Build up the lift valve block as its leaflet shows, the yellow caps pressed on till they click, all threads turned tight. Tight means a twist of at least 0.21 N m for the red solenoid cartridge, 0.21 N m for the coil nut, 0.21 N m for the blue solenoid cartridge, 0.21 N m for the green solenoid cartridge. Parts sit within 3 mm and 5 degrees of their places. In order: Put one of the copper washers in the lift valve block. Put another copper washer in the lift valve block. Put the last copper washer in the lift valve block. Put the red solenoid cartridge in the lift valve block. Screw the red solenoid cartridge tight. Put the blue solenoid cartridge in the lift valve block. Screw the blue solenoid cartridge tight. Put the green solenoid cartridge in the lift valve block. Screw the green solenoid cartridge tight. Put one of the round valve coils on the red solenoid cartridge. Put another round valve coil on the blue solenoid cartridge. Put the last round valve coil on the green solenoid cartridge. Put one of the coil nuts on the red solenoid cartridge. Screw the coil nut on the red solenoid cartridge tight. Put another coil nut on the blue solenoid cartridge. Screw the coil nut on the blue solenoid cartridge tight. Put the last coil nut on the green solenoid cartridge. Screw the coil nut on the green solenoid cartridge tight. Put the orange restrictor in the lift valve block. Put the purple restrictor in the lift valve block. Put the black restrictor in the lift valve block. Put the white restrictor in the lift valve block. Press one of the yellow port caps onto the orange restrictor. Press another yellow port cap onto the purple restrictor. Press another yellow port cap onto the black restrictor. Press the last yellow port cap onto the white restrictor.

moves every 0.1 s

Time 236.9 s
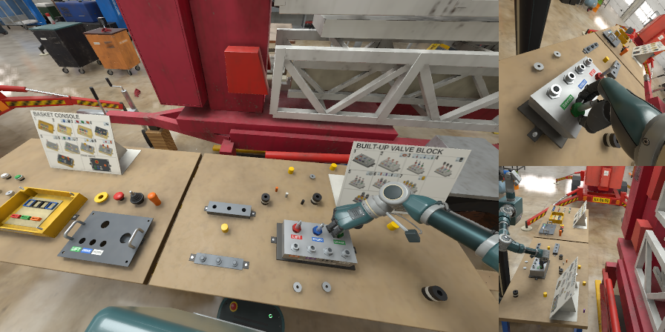C549 R582651302499600496401499486017t505531622i524563625m506562624r490543556l478542550e623569240

Rt522530487
hold
Ri496481493
hold
Rt513518495i497489497m500494498
R499499498t501502500i500499500m500499500
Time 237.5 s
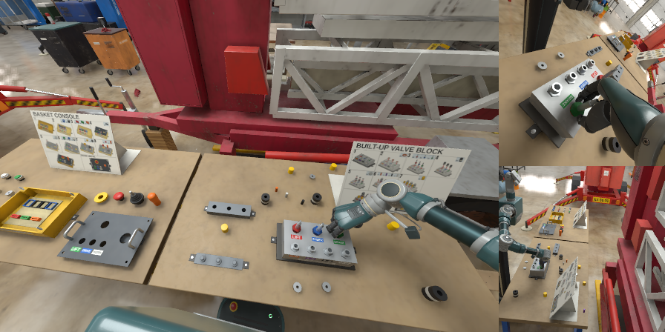C549 R582651302499600496402498479018t507530623i525564625m506562624r490543556l478542550e623569242

R499498498t500499500i500501500m500501500
R499498498t501499500i500502500m500502500
R499493498501500499500t502499500i500502500m500502500
R499485498t502498500i500502500m500502500
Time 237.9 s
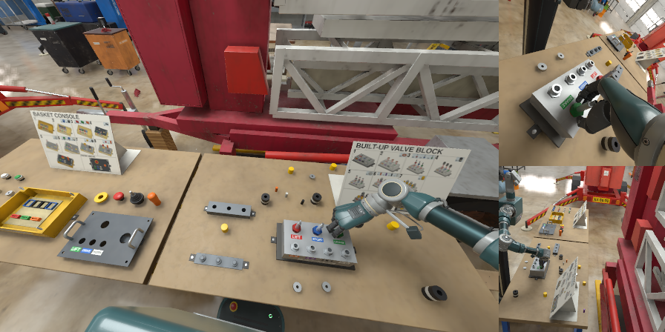C549 R582649302500600497402499480023t507527623i525566626m506564624r490543556l478542550e623569241

R498472499t504492500i500507500m500509500r500499502l500499501
R498458499t505492501i499507500r500498506l501498505
R497459510500504500500t505496501i499503500m501505501r500499504l500499504
R495478532500512500500t504495501i499505500m501505501r500497504l500500504
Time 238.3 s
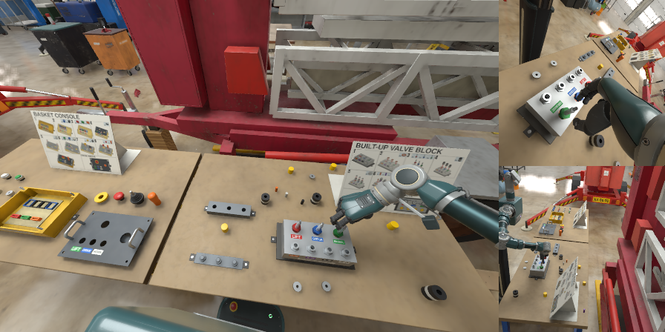C548 R582634306500600497401499484038t513520624i524573626m506573625r490542561l478540555e625564239

R493500551501520500500r500498504l501499504e493506529
R492515558502525500500l501499504e491509530
R493522557502528499500t501499500m500502500
R493525554502528499500r500501502
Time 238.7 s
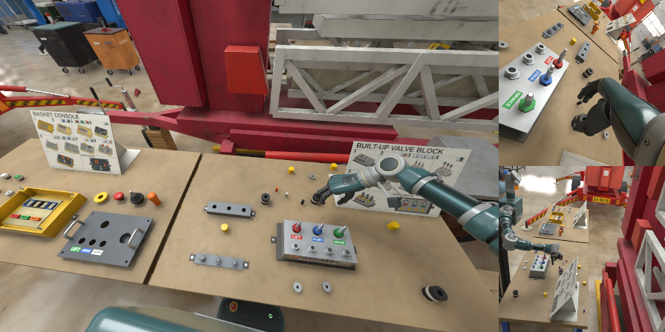C549 R579640330500600498402500522045t514517624i524577626m507577625r490540565l479539559e620568251

R493526548502524499500l500500501
R494527538502519499500
R496525525502512499500
R498522511502506499500
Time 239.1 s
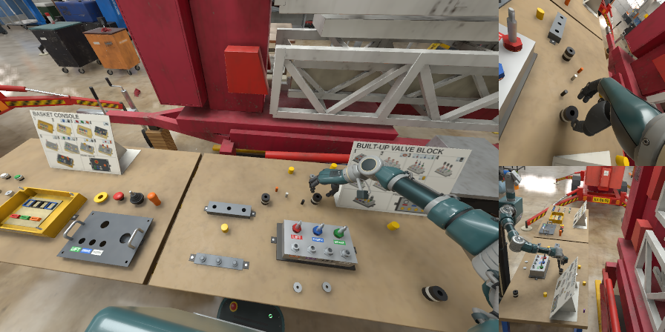C549 R577651344500600500410500544045t515517624i524577626m507577625r490540566l478539560e615575261

R499516502e495507506
R499507499e498501503
hold
R499500499500500500500
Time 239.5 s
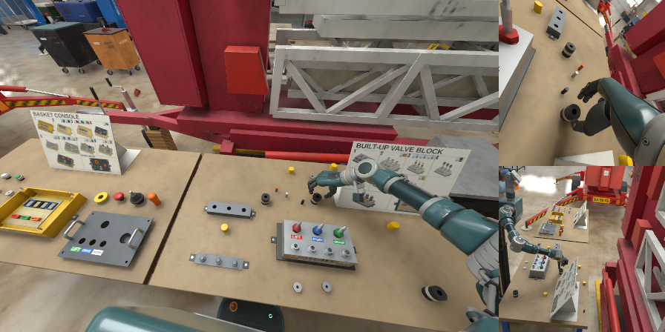C549 R577654345501600501411500545045t515517624i524577626m507577625r490540566l478539560e614576262

hold
hold
R498505499
R499510499499500500500
